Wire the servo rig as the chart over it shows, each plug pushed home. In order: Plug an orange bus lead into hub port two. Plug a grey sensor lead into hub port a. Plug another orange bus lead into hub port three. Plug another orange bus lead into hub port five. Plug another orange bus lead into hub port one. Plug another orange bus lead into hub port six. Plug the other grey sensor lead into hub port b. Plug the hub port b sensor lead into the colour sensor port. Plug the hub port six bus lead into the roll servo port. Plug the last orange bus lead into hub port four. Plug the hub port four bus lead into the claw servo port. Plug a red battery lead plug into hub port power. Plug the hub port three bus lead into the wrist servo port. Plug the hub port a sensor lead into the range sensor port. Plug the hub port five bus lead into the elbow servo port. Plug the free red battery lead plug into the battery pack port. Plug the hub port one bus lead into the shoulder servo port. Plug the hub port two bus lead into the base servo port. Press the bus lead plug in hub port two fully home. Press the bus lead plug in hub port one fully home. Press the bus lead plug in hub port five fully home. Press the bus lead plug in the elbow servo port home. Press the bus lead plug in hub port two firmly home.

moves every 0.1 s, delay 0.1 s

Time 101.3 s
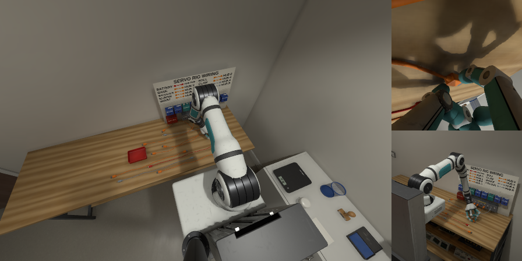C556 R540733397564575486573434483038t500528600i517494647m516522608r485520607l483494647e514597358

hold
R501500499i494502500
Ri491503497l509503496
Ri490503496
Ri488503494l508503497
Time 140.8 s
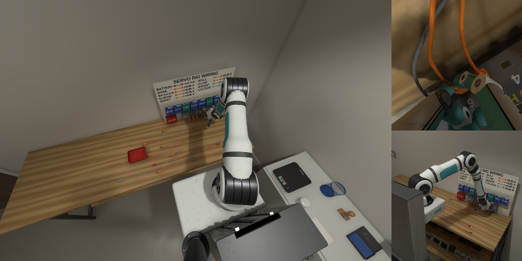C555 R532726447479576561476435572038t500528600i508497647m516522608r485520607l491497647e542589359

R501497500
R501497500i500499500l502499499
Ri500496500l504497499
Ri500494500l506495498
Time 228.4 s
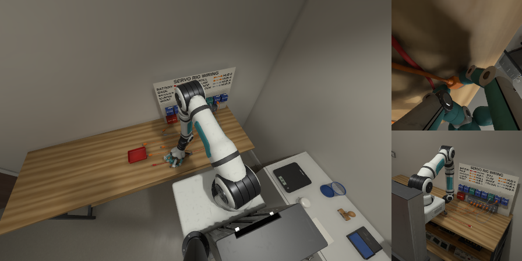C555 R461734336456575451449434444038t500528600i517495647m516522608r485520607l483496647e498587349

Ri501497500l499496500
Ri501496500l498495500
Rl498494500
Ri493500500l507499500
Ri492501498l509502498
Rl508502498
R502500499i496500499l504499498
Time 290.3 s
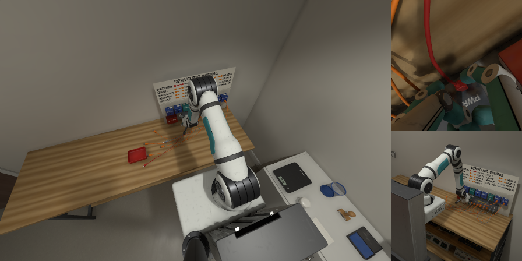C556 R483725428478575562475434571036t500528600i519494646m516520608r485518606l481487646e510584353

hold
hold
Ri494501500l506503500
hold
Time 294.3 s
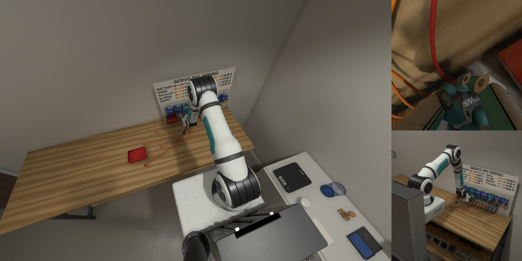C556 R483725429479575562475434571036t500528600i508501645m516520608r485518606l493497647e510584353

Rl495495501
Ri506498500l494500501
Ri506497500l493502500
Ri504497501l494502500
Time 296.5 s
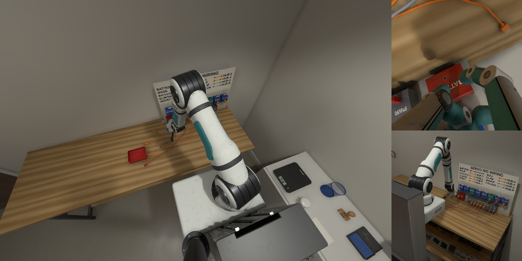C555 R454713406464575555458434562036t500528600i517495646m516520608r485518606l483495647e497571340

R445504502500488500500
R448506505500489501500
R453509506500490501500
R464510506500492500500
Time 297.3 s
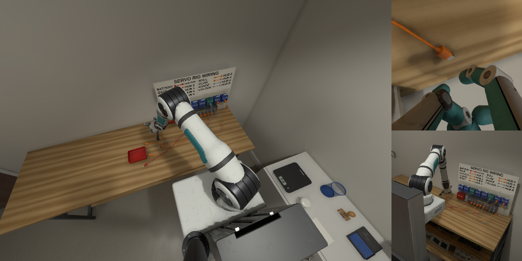C556 R417721409451576543443435550036t500528600i517495646m516520608r485518606l483495647e484587339

hold
hold
hold
R501502500500499500500
R501506500500498500500
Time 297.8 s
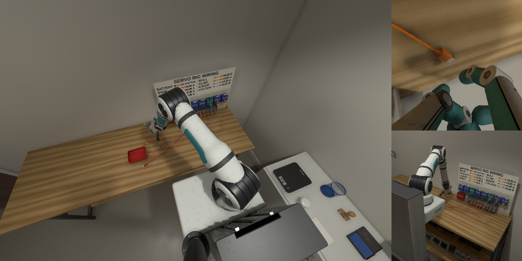C556 R417721409451575543443434550036t500528600i517495646m516520608r485518606l483495647e484588339

R501511500500497500500
R500513500500497500500
R501516499500497500500
R501515499500498501500
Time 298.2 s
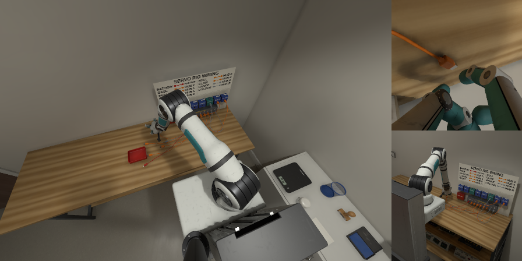C556 R417726409449576541441435548036t500528600i517495646m516520608r485518606l483495647e484592341

R501513500
R501510500500499500500
R501506499
R502504499
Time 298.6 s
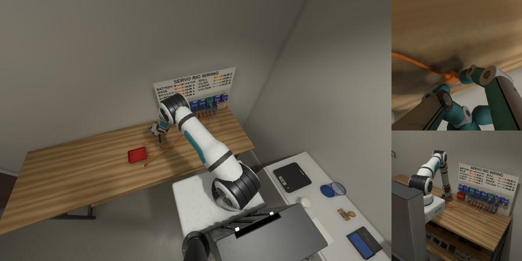C556 R417732409448576540440435546036t500528600i517495646m516520608r485518606l483495647e483598342

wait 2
Rl499499500
hold
Ri494501500l506502500
Ri492502498l508502498
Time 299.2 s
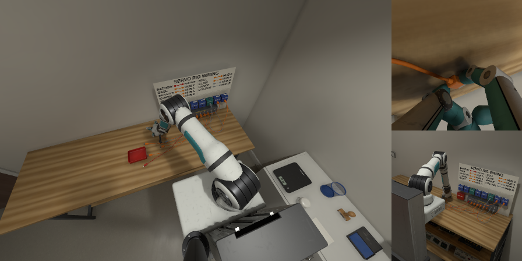C556 R417734409448576540440435546036t500528600i517495646m516520608r485518606l483495646e483599343

Ri491503497l509503497
Ri489503495l512503494
Ri489503494l512503493
Ri489502494l512502493
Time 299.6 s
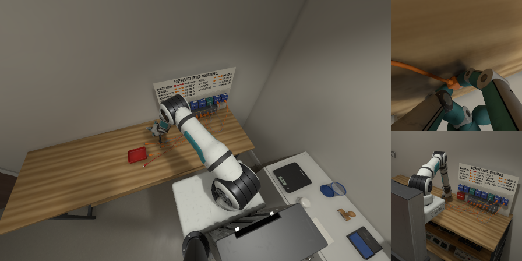C556 R417734409448576540440435546036t500528600i514497646m516520608r485518606l487497646e483599343

Ri489501494l511501494
Rl511500494
hold
hold
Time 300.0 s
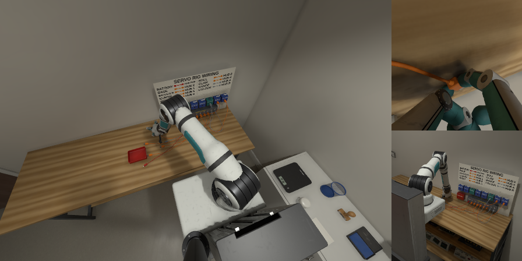C556 R417734409448576540440435546036t500528600i514498646m516520608r485518606l487498646e483599343

R501495499
R501490499
R501481499
R503473498
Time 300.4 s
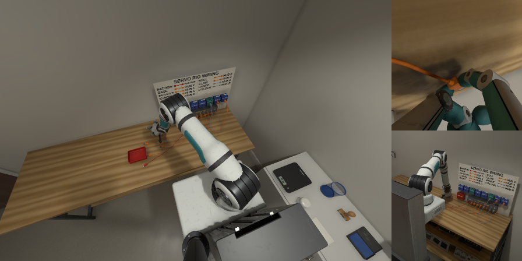C556 R417731409448576540440435546036t500528600i514498646m516520608r485518606l487498646e483597342

R509465497501501500500
R519462494500503500500
R531464490500505500500
R542468487500506500500
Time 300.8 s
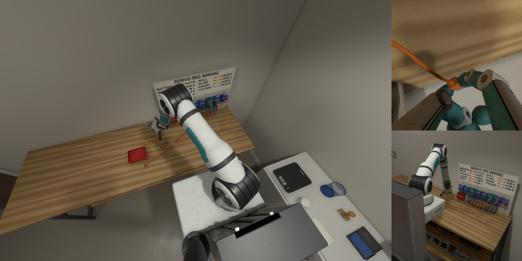C556 R422717407449575542442434548036t500528600i514498646m516520608r485518606l487498646e486584340

R552473485500508500500
R559476486500509500500
R562479490500509500500
R562480497500509500500
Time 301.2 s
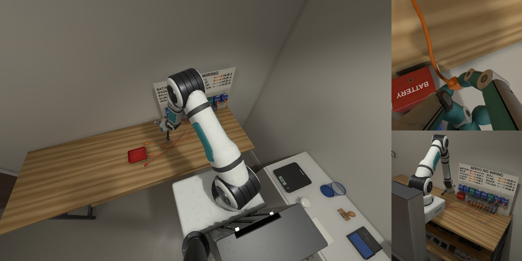C555 R444706402454575547448434554036t500528600i514498646m516520608r485518606l487498646e496568336

R563482504500510500500
R564483508500510500500
R564484511500509500500
R563484513500509500500
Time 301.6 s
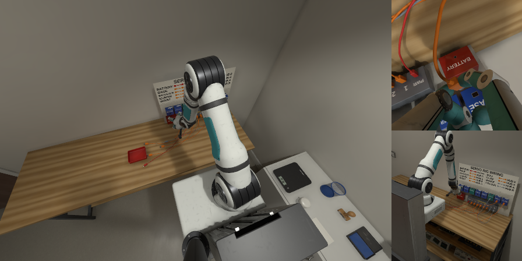C556 R471698404461575553456434561036t500528600i514498646m516520608r485518606l488498646e509558335

R562486516500510499500
R561488519500510499500
R558493525500509500500
R555497531500509500500
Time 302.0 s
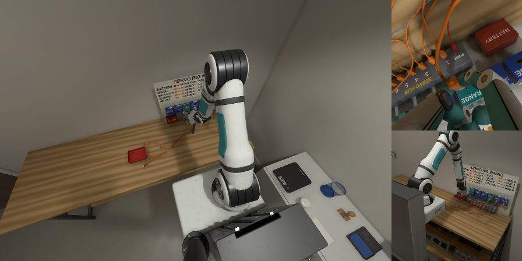C555 R497693411469575558464434566036t500528600i514498646m516520608r484518606l488498646e523553334

R549502536500509500500
R542506540500509500500
R532509539500507500500
R521510535500505499500
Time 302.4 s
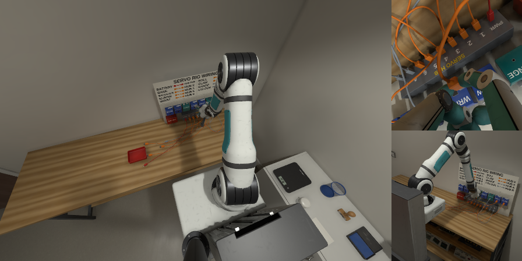C556 R516695427476575561473434570036t500528600i514498646m516520608r485518606l488498646e533557340

R509510527500503499500
R502509520
R498505512501501500500
R498502506
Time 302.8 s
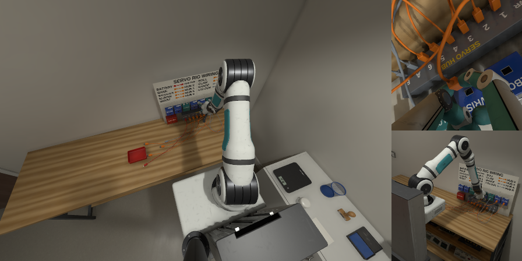C556 R520700438478576562475435572036t500528600i514498646m516520608r485518606l488498646e535564346

hold
hold
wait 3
R500500499
hold
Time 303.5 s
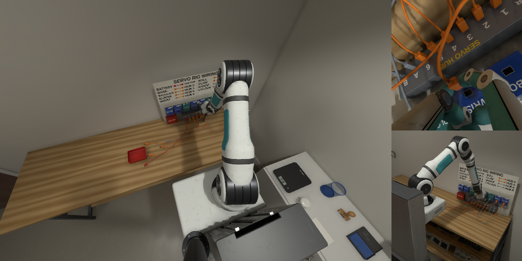C556 R520700439479575562476434571036t500528600i514498646m516520608r485518606l488498646e535566347

hold
hold
R501498499
R501496499
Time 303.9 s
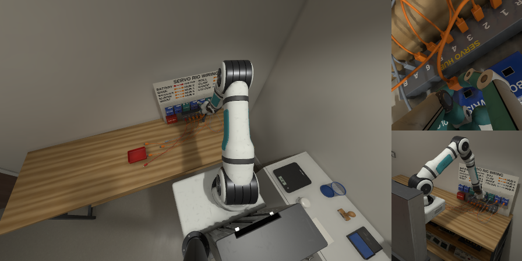C556 R519700439479575562476434571036t500528600i514498646m516520608r484518606l488498646e535566347

R501494500500499501500
R501493501
R501493502499499501500
R500494503
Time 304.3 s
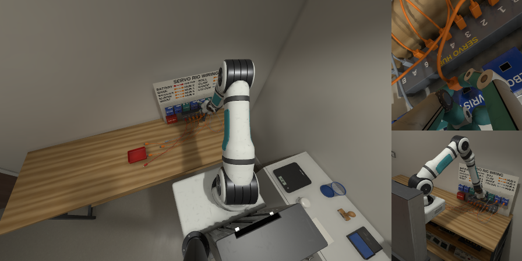C556 R520698440477575562476434571036t500528600i514498646m516520608r485518606l488498646e535565346

R499496504
R498497505
R499498504
R499499503
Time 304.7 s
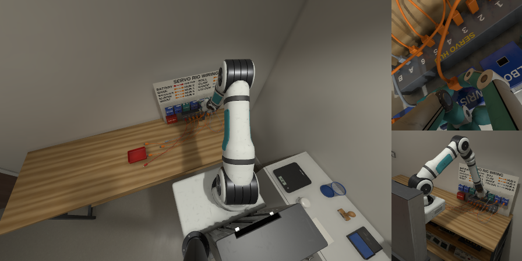C556 R519697442477576561476435572036t500528600i514498646m516520608r484518606l488498646e535565346

R499499502
R500499502
hold
hold
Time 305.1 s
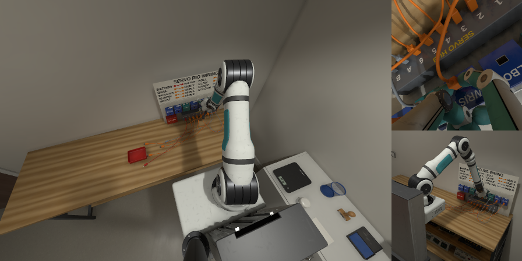C556 R519697443477576561476435572036t500528600i514497646m516520608r485518606l488497646e535565347

R500499500
hold
hold
R500499501
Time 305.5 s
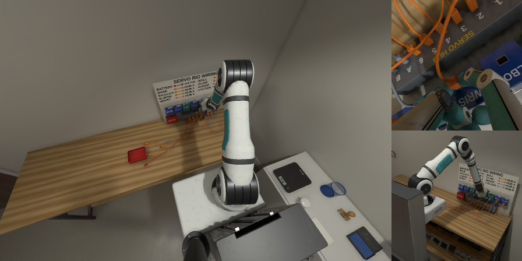C556 R519697443477576561475435572036t500528600i514496646m516520608r485518606l488496646e535565347

R499498503
R499498504
R499498504
hold
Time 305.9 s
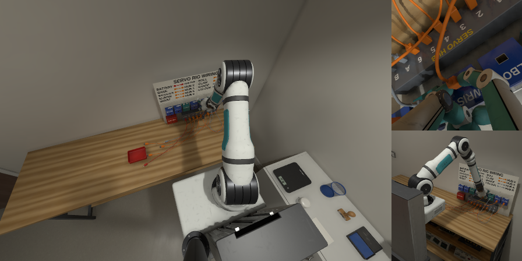C556 R518696444477576561475435572036t500528600i514496646m516520608r485518606l488496646e535566347

hold
hold
Ri506498500l494498500
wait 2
Ri506498500l496499501
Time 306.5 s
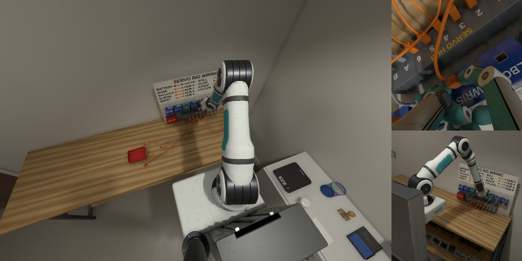C556 R518696445477576561475435572036t500528600i517494646m516520608r485518606l485494645e535566347

Ri502500500l499500501
hold
Ri499501501l501501500
Rl501501500
hold
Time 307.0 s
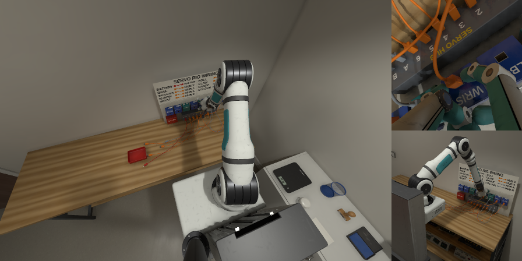C556 R518696445477576561476435572036t500528600i520494647m516520608r485518606l482494646e535566347

Ri499500500
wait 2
R501499498
R501500496
R502501493
R503501490501500499500
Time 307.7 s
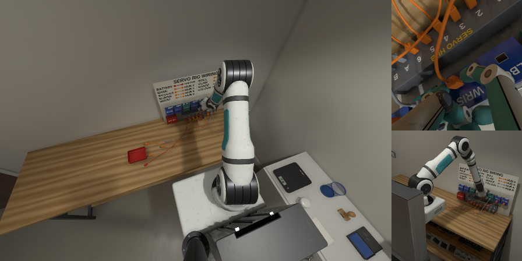C556 R518696444477576561476435572036t500528600i520494647m516520608r485518606l483494647e535566347

R504501489501501499500
R503501490
R502501492500501499500
R502500495
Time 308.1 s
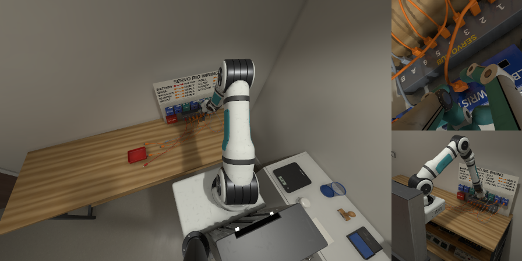C556 R520697440478575562476434571036t500528600i520494647m516520608r485518606l483494647e535564346

R501500497
hold
hold
Ri494502500l506502500
hold
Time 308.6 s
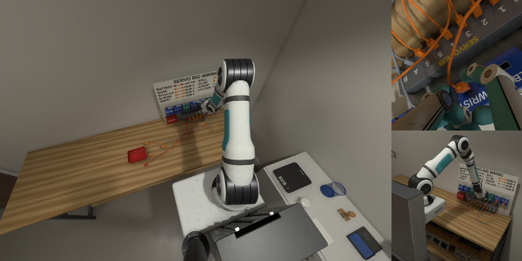C556 R520698439479576562475434571036t500528600i519494647m516520608r485518606l483494647e535564346

Ri494502500l506502500
Ri494502500l506502499
Ri494502499l505502499
Ri494502499l504501500
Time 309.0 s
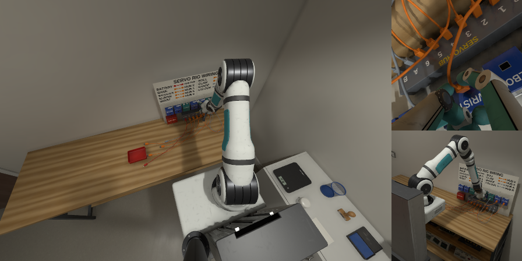C556 R520698439479576562475434571036t500528600i512496648m516520608r485518606l490497647e535564346

hold
Ri496501499
Ri495502498l503501499
Ri493502497
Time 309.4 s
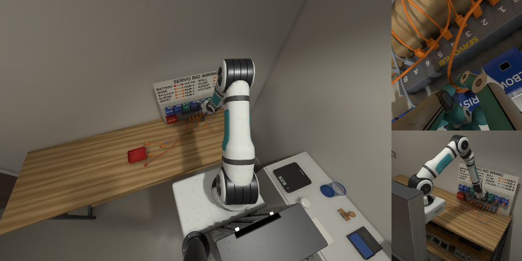C556 R520698439479576562475434571036t500528600i509497647m516520608r485518606l491497647e535564346

Ri492503497l505501497
Ri491503496
Ri491504495l506501496
R500499501
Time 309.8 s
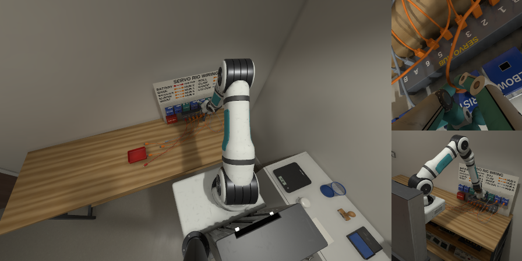C556 R520698439479576562475435571036t500528600i507497648m516520608r485518606l490498648e535564346

R500499502
R499498504
R498498506
R497498508
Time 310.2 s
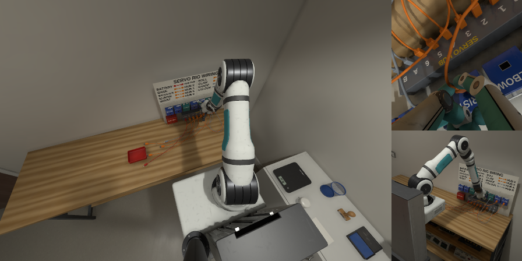C555 R520698440479576562475435572036t500528600i507496647m516520608r484518606l490497647e535564346

R496498510
R496498510i501503499l503503499
R497498509i504505499l506505498
R497498508i505509499l506508498
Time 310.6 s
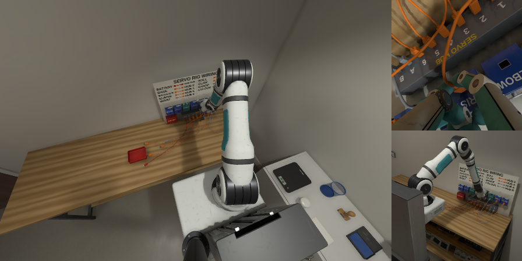C555 R519698443479576562475435572036t500528600i508493647m516520608r485518606l490494648e534565347

R497498508i502510498l505512497
Ri498511498l506512496
Ri496512497l505512495
hold
hold
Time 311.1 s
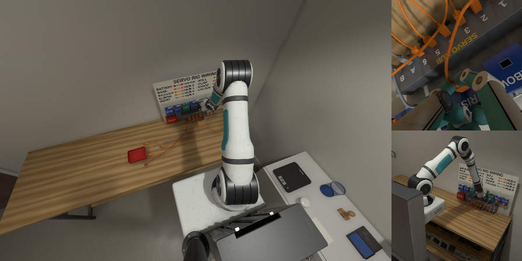C555 R519698443480576561475435572036t500528600i510494647m516520608r484518606l493494647e534566348

R497498506
R498498504
R498498502
R499497500
R500497499
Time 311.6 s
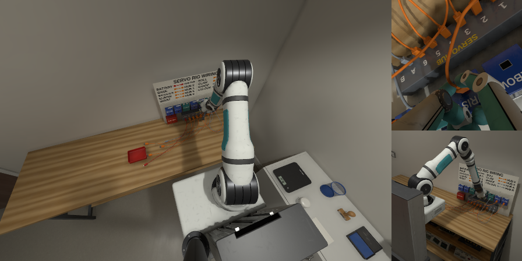C555 R519698442479576561475435572036t500528600i510497647m516520608r485518606l492497647e534565347

R500498498
Ri496498499l500498499
Ri494495499l500495499
Ri492493499l501493499
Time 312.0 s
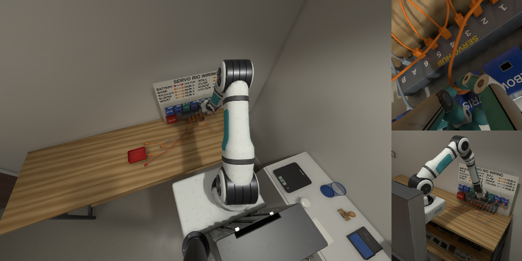C556 R519698441479576562475435572036t500528600i510500647m516520608r484518606l492500647e534565347

Ri491495498l503496498
Ri491499497l506499498
Ri493503495l508503497
Ri505496501l496497500
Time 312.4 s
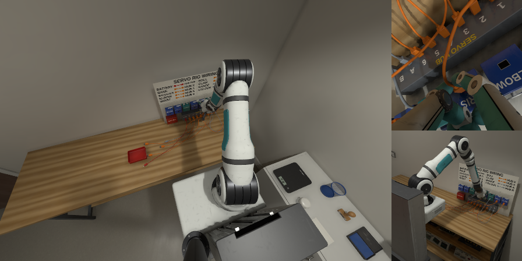C556 R519698441479575562475434571036t500528600i506493648m516520608r485518606l489494647e534565346

Rl495496500
Ri505494501l495495500
Ri506499501l494498500
Ri507502501l497502500
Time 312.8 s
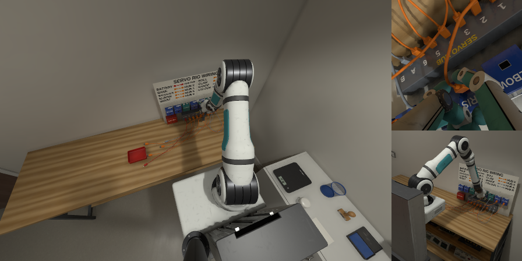C556 R519698441479576562475434571036t500528600i510490649m516520608r485518606l486491647e534565346

Ri508504501l498503499
Ri506503500
Ri503502499l499502500
Ri500501498l499501500
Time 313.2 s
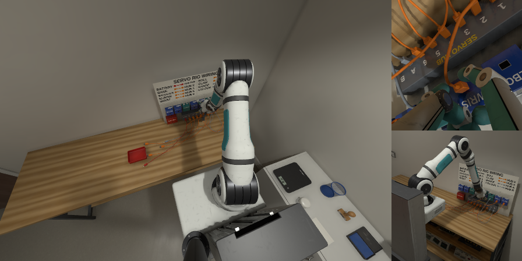C556 R519698441479576562475434571036t500528600i518493649m516520608r485518606l483493647e534565346

Ri498501498
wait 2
R502496496
R502492492
R501489485500498501500
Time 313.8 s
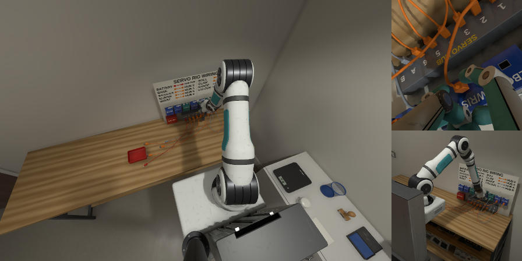C556 R519697441479576562475435571036t500528600i517494647m516520608r484518606l483494647e535564346

R497489478500494501500
R488492472500489500500
R477497468500483500500
R464506467500477500500
